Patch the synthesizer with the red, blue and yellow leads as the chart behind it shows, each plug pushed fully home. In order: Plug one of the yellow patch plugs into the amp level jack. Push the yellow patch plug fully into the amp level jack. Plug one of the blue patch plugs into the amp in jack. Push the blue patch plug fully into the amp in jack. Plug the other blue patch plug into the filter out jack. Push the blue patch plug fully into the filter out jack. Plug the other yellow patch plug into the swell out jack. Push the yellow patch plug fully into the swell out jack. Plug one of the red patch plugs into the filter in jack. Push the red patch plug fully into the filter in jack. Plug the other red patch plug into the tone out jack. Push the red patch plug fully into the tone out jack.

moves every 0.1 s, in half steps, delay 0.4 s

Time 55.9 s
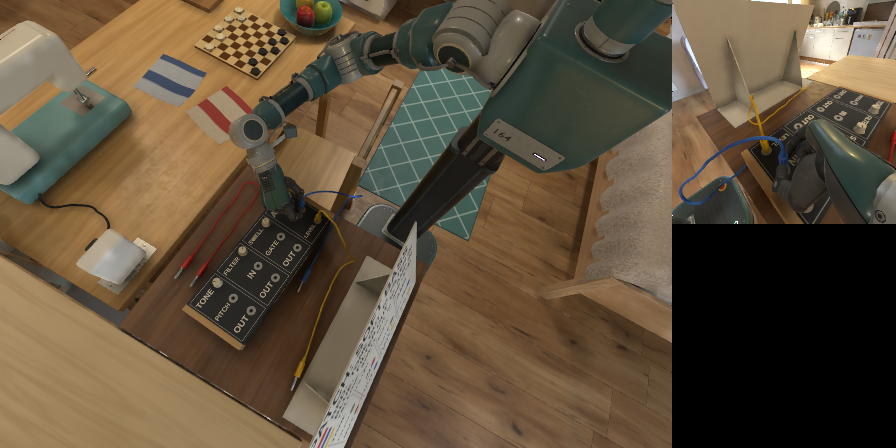C567 R505682331560580497496500400002t519534606i518559608m507545563r490543556l478542551e530638415

hold
R510502500t503514493i502487494
R512494503t503508498
Rt503505499i501493497r500500501l500499501
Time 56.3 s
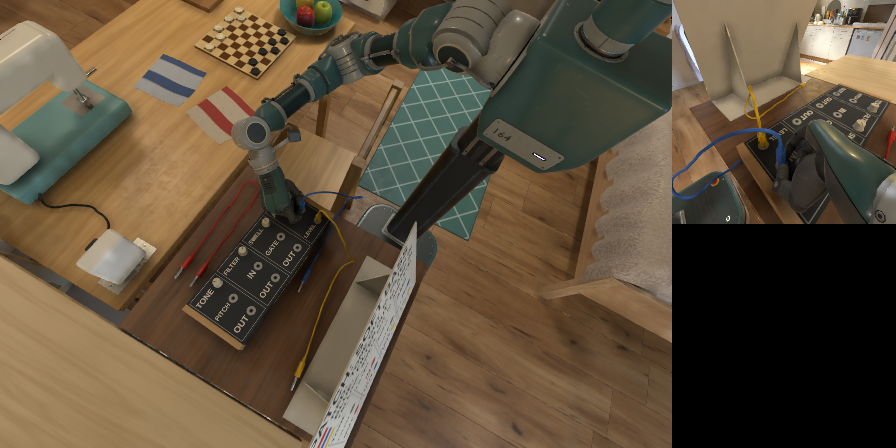C567 R504685331558581498495500400000t516538604i519556605m507545563r490543556l478542551e531639415

R510496502t503506498i502491496m500500501
Rt503507497m500500502r500499501l501499501
Ri502490495l501500501
Rt503508496r500500501
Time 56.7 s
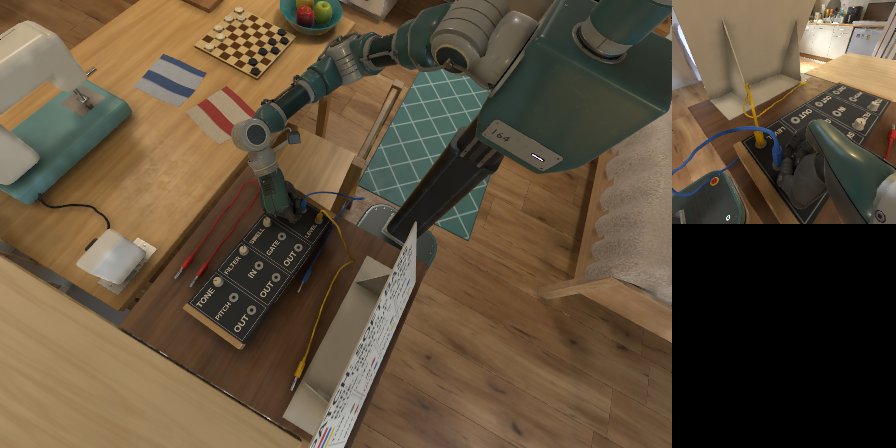C567 R505685331558581498495501400000t516543603i519552605m507545563r490543556l478542551e531639415

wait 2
Rt503506497i502492495m500500501r500499501l500500501
R510498502t502498500i500500498m500501503r500498503l500500502
Rt502490503i499509501m500499507r500500504l501498505
Rt502486503i498512502m500499504r500499504l500499503
R507498502t503487503m500500502
Rt502489502m500500502r500500502l500500502
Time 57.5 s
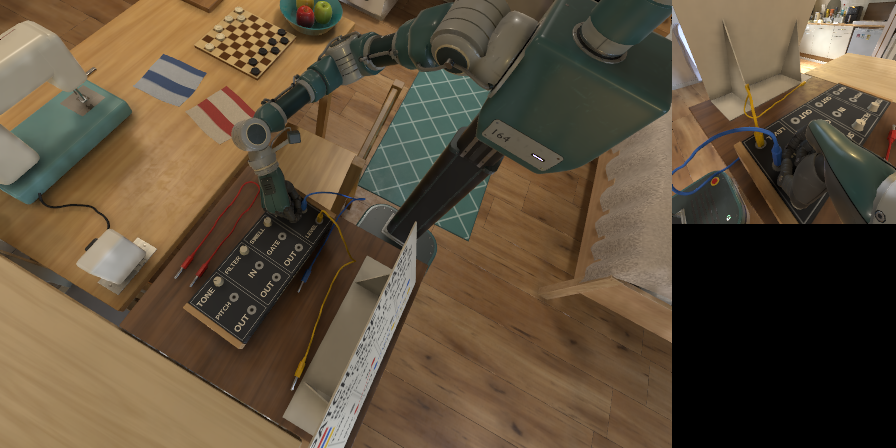C567 R505685331559581498495501400000t516543603i519553606m507545566r490541559l478541553e531639415

Rt500497501m500500504r500500502
Rr500500502
R503498500t499502500r500500502l500500501
R503494500r500499502
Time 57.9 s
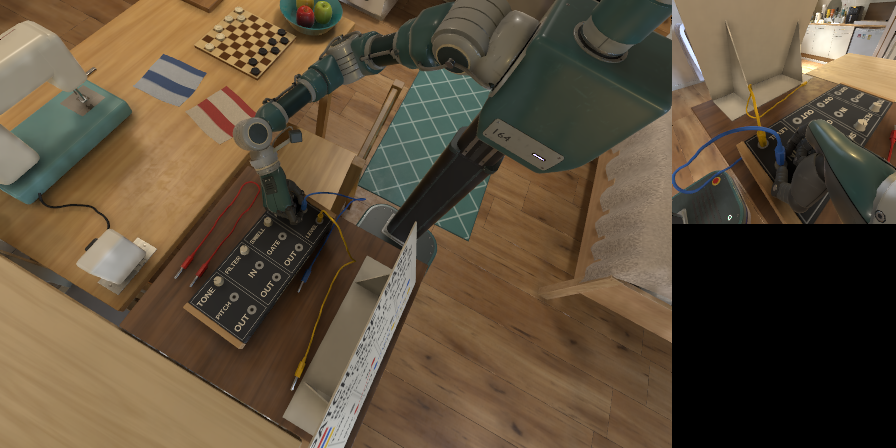C567 R506685332559581498496501400011t518528606i518564608m507544571r490541563l478540557e531639415

R503486500
R506478501l501499501
R507472502
R507468502
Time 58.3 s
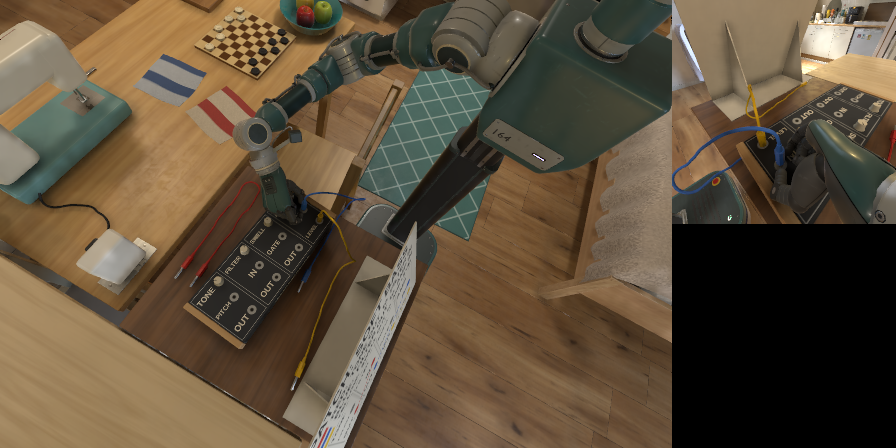C567 R506684331559581498496501400011t517528607i517565608m507544574r490541566l478540559e531639415

R506470501
R506476501
R506484501
hold
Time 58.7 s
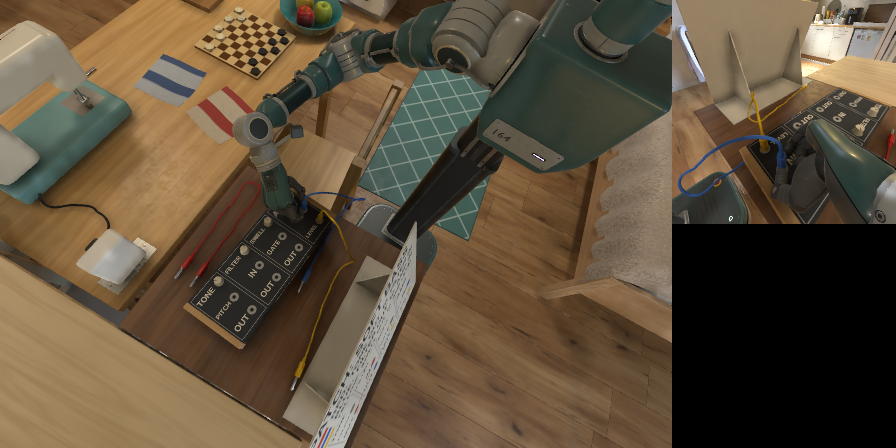C567 R506679332559581498495501400011t517529607i517565608m507544574r490540567l479539560e531637417

hold
hold
R502500499498500501500t501505500i501495500
R502500499500500503500
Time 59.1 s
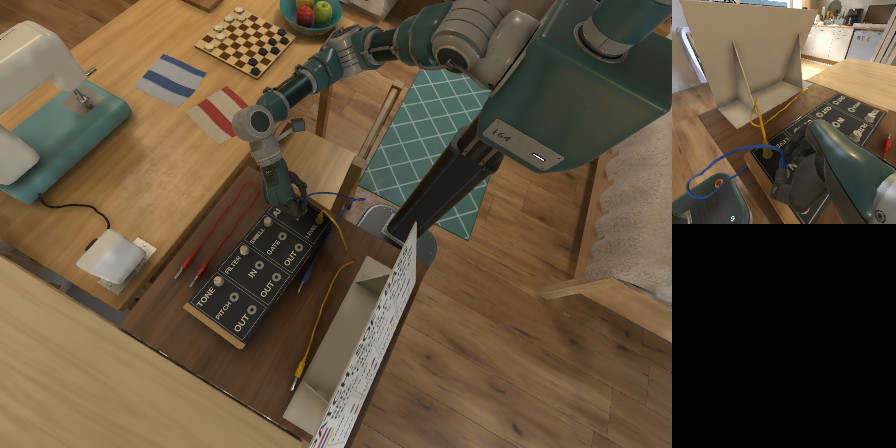C567 R507676332559581498496501400011t517529607i517565608m507544574r490540567l479539560e531636418

Rt500504500i501495500
R503498500500500500500i501495500
Rt499501500i500495500
Rt500502499i500499499
Ri500500499
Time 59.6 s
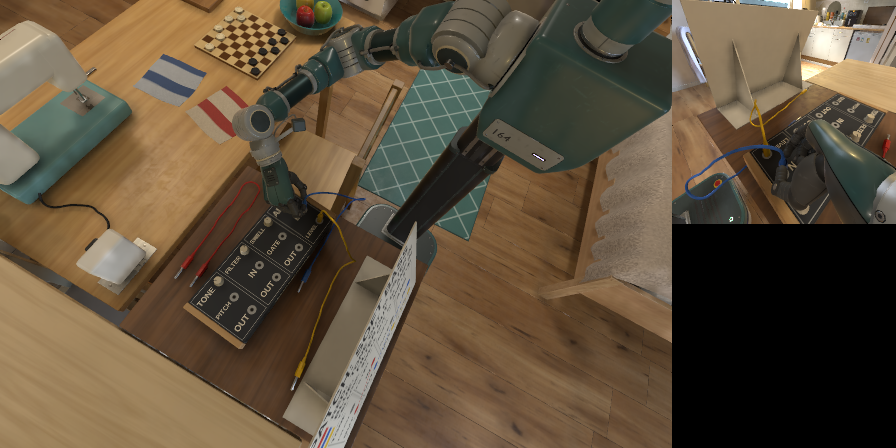C567 R507676332558582498495500400004t518533607i518560608m507544574r490540567l479539560e531636418

Rt501505497i501492496m500500499r500501498l500500499
R503506500t502511493i503485492m500500497r500500497l500500497
R503512500t502517490i504481488r500500497
R503520503t502518489m500500497r500500497l501500497
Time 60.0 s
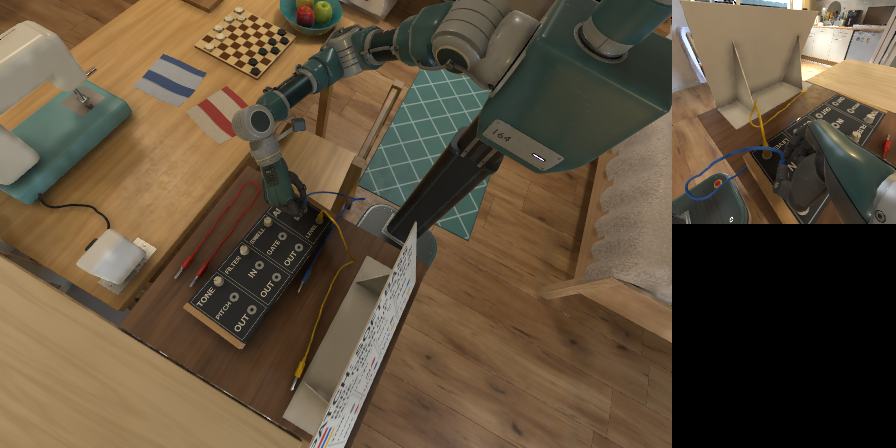C567 R507676332558581498496500400002t517535607i518559608m507544574r490540567l479539560e531636418

R503528503502500499500m500500497r500500497
R504534502m500500497r500500497l501501498
R507536502m500500497r500500497l500500498
R507526502
